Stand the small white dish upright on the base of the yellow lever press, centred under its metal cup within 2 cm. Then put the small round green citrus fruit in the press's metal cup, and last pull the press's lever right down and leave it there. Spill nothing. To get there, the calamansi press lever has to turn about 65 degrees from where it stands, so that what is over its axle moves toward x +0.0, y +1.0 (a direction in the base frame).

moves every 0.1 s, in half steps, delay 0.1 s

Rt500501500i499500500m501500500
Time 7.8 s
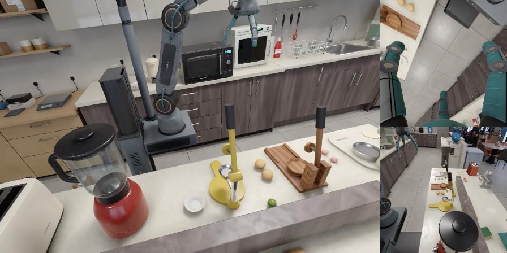C533 R555534458500600500480500598142t500418647i571541647m429541647e487507471

R494508494498504501500t500512500i490494500m510494500
R484522484496512499500
R466544467491522499500t500510499i491495499m509495499
R450566451489532497500t500507499i491495499m509495499
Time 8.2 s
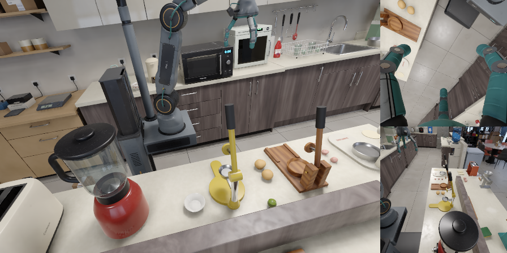C533 R554536457500600499484501599125t500429647i561535647m439535647e485506471

R440582440485540499500t500506500i490495500m510494500
R436588435484544497500t500505500i490494500m510494500
R438590432482544497500t500506500i489494500m511494500
R439590430482542496500t500507500i490494500m510494500
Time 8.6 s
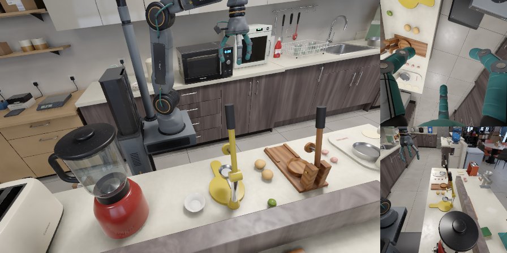C533 R544551446500600490508510599102t500437647i550529647m450529647e471504473

R440590427482542496500t500508500i490494500m510494500
R440590427484542495500t500509500i490494500m510494500
R441588425484542495500t500509500i490494500m510494500
R443588424484540495500t500509500i490494500m510494500
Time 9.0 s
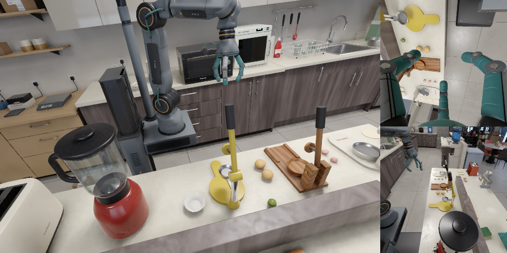C533 R531569431498598479536520591073t500449646i536521647m464520647e461503475

R445588421482540496500t500512500i490494500m511494500
R446588421484540495500t500512500i489494500m511494500
R446588421484538495500t500512500i496497500m505498500
R448588418483538493500t500512500i495497500m505497500
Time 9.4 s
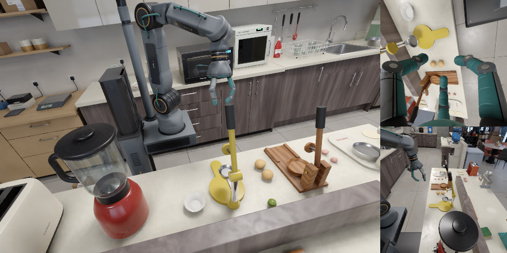C533 R521585417495596471558526577046t500464647i525514647m476514647e460503475

R450588418483536493500t500512500
R451588415483536493500t500504499i492495498m508495498
R455586414483536493500t500513495i480489491m520489491
R454586412483536493500t500505499i494497498m506497498
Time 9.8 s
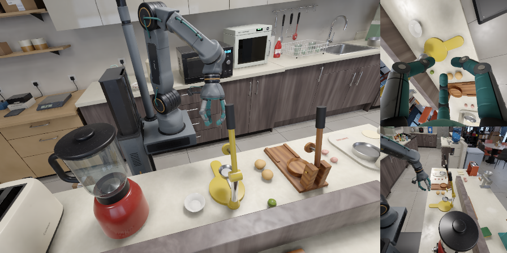C533 R512600402492593463575530559023t500476645i515509644m485508644e466503470

R456586411483534493500t500511497i491495495m509495495
R457586409482534491500t500495503i511506505m488506505
R459586408482532491500
R459584408482532491500
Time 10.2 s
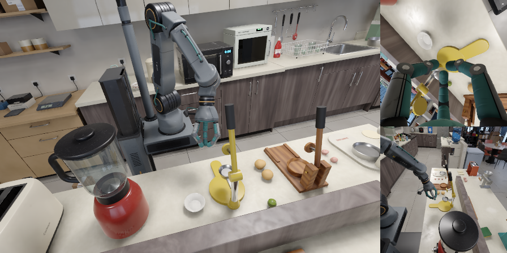C533 R505614389489590457586531542020t500479645i514508644m486508644e473505462

R461584408482530491500
R461582408482530491500m499501500
R466574416485528492500
R473560431487522494500
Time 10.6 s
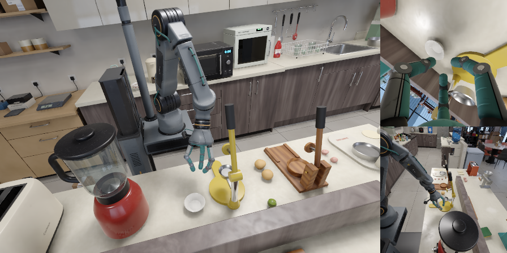C533 R496631371484586451594528520033t500475647i521512647m479512647e482512440

R484538453490514495500
R494518475
hold
hold
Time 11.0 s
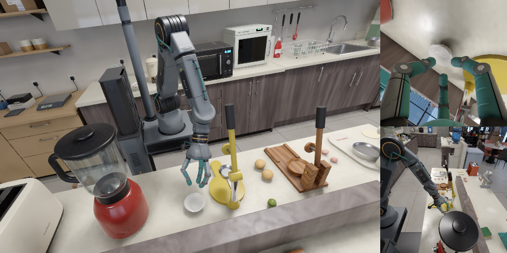C533 R494636365483584449596527513033t500475647i521512647m479512647e484516433

hold
R500498500
hold
hold
R500496500
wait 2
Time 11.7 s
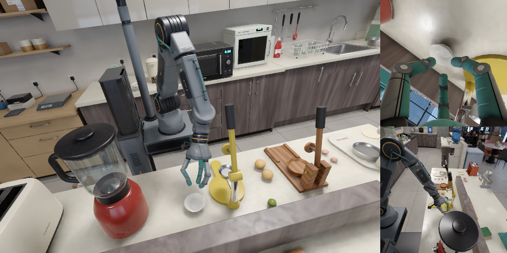C533 R494635365483584449595527513033t500475647i521512647m479512647e484516433

hold
R502514499
R503530497
R504542492
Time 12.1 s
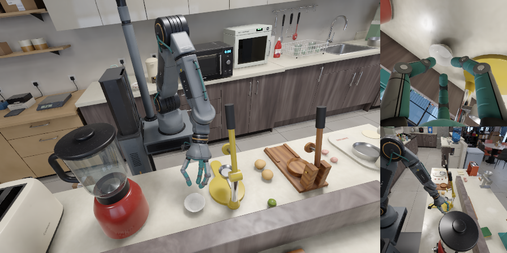C533 R494638365483584449595527513033t500475647i521512647m479512647e485517432

R503540489
R500536487
R498532486t500502500i499500500
R496528487t500506498i492496497m507496497
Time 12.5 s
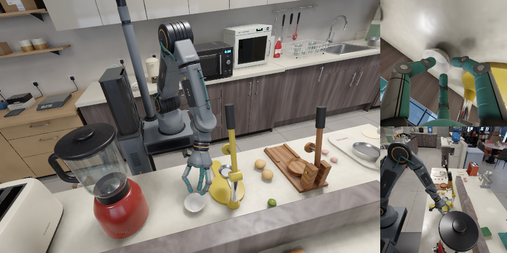C533 R494644362483584449595527512032t500476647i521512647m479512647e488521426

R496524487t500503500i497499500m503499500
R497514491t500507497i491495496m509495496
R499506496t500499501i501500501m498501501
Rt500499501i503501501m498501501
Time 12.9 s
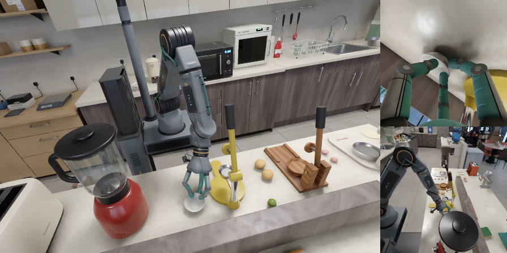C533 R494648360483584449595527513018t500482645i514508645m485508644e489524422

Rt500501501i500499502m500500502
Rt500504500m502499501
Rt500504500i496498500m503498500
Rt500504500i495498500m504498500
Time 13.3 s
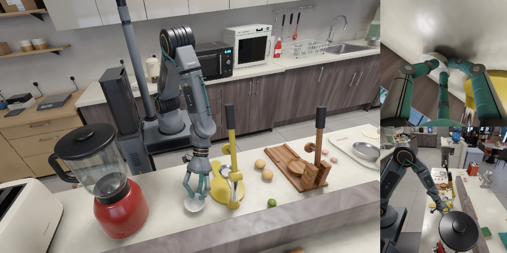C533 R494648360483584449595527513018t500483646i514508647m485509646e489524422

Rt500504500i496498500m504498500
Rt500504500i496498500
Rt500504500i495497499m504498500
Rt500504500i500500499m504498500
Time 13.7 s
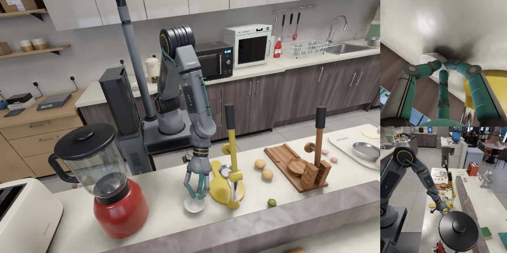C533 R494648360483584449595527513009t500488646i510506647m489507646e489524422

Rt500504500m504498500
Rt500505500i501500500m504498500
Rt500505500m504497500
Rt500499500m505497500
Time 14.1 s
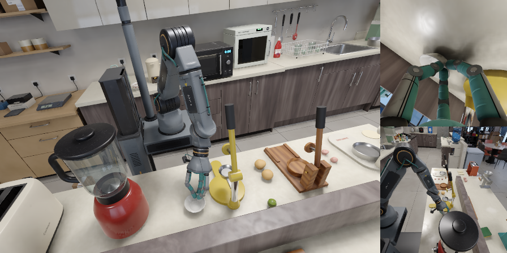C533 R494648360483584449595527513004t500493647i512507647m492504647e489524422

Rt500504498i494497497m505497497
Rt500510494i487493492m512493491
Rt500516491i481489488m518490486
Ri482489488
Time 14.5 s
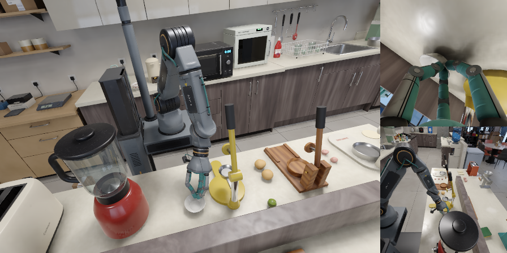C533 R494648360483584449595527513000t500494646i509506646m494503646e489524422

Rt500514491m518490486
Rt500514491i482489488m518489486
Rt500515491i481489487
Rm519489486
Ri481489486m519489485
Rt500516490i480488486
R500496500m520488484
R500478500t500517489i479488485m521488483
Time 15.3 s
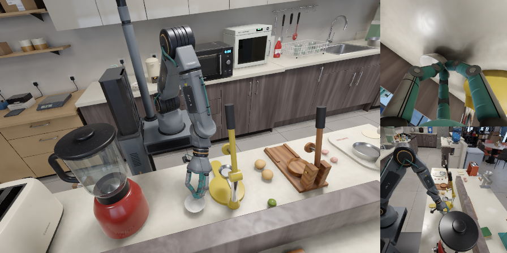C533 R494648360483584449595527513000t500494646i509505645m495503646e489524422

R501460504
R507446521500502500500i478487484m522487482
R517446545500504500500t500518489
R531456574500508500500i478487483
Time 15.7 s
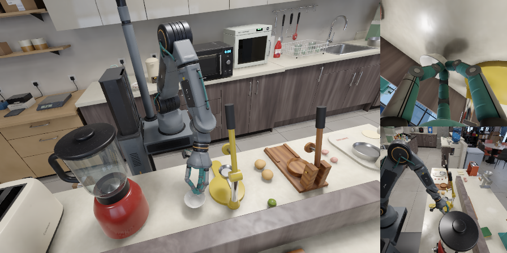C533 R495640363483584449596527512000t500494645i509506645m495503646e487519429

R543468598501510502500t500519488i477486483m523486481
R552480607501514502500
R564486603500516500500
R581496587500518500500
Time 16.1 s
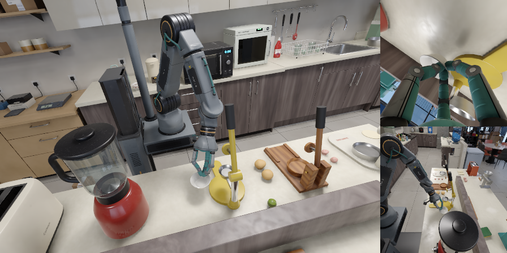C533 R503635381478584450596527504000t500494645i509505645m495503646e491515441

R599506564502518499500
R611518531502520499500
R613526498502520499500
R597530470500516500500
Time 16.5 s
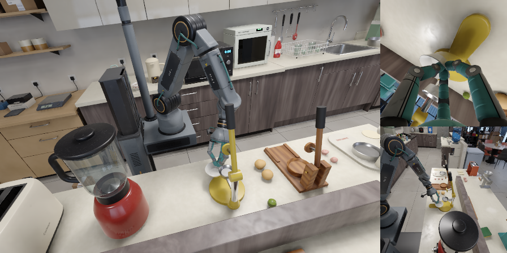C533 R519637388474584452596527494000t500494645i509505645m495503646e500517444

R572530451500512500500
R530522444
R496516442500504500500
R482514458
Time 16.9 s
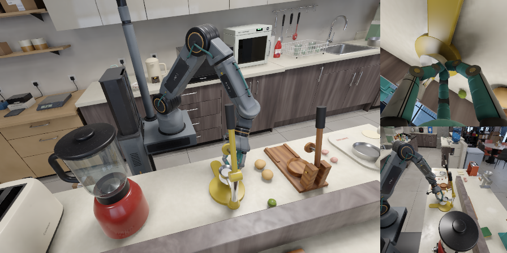C533 R529642379470584455595528487000t500494645i509505645m495503646e511527436

R485516473
R492512488
hold
hold
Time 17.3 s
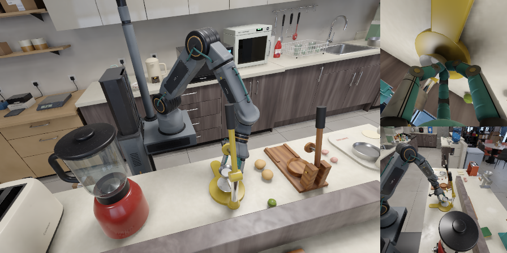C533 R527645375470584455595528487000t500494645i509505645m495503646e511529433

hold
Rt500518488
Rt500511492i484490488m515491487
Rt500497498i497498497m500499496
Rt500487501i507504501m489506501
Rt500487502i509505502m489507502
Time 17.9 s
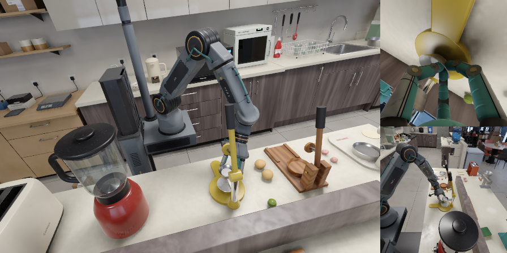C533 R527645375470584455595528487005t500489645i511506645m492504644e511529433

Rt500489502i509505502m490507503
Rt500496501i504502501m495503501
hold
Ri499500500
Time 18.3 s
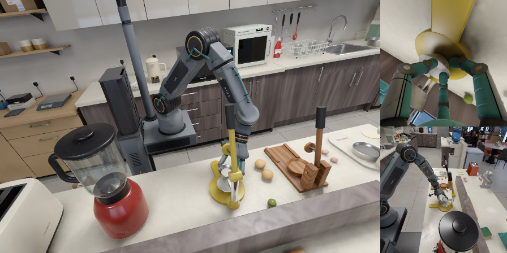C533 R527645375470584455595528487025t500479647i517510647m482510646e511529433

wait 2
R506482511
R513464521t500495500i505503500m495503500
R524444534504494499500t500489500i510506500m490506500
R533438542508488497500
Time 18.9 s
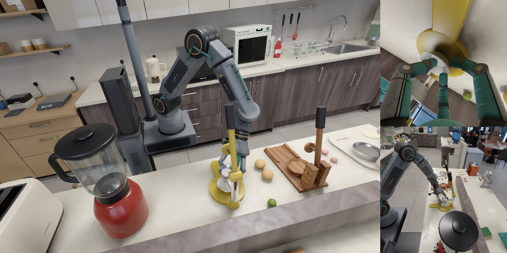C533 R529640378470584455595528488034t500474647i521513647m478512646e510526437

R550438543517472494500
R566446533525458494500
R577462498529452493500
R580480455527456491500i501500500
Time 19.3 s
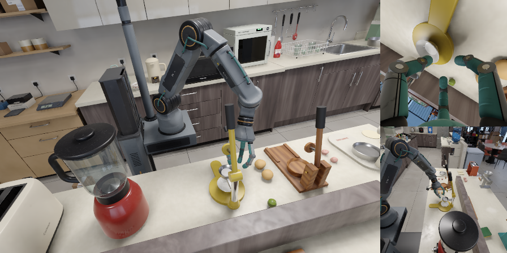C533 R540631384482590461596524512047t500469647i527516647m472515647e505520442

R572498419520464491500
R564508401515470493500
R557514393511474494500
R555516393509476495500
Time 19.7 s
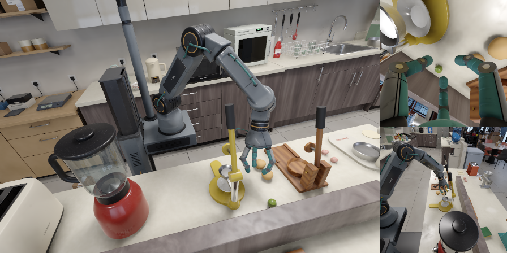C533 R553631368493595469593518533047t500469647i528516647m472516647e509528432

R546514409507480496500
R534510432505484496500
R519504462
R507502483501496497500
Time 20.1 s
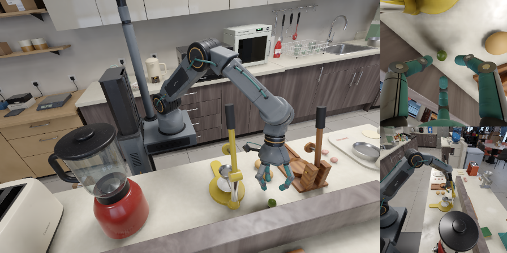C533 R560634355497596473589515543047t500469647i528516647m472516647e512537422

hold
hold
hold
hold
hold
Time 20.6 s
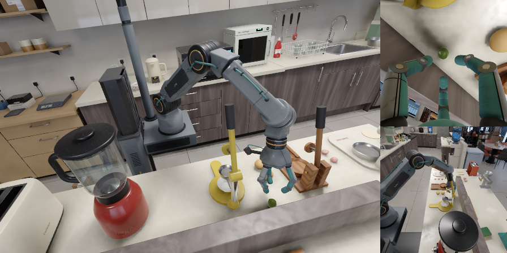C533 R560634354498596473589514543047t500469647i528516647m472516647e512538422

R501498504
hold
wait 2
R499514496
R497532491
